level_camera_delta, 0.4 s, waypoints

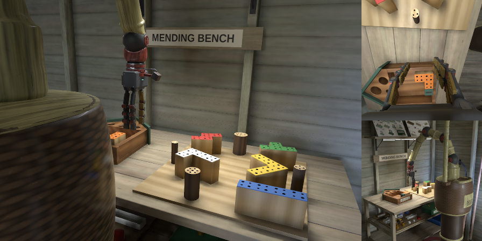R -153 250 909, -1 100 -1, -33 -1 -94, 71. Base. Camera 1240, 1 26 97, 100 -3 0

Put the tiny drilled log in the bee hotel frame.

R640512462500500499466 B500500500
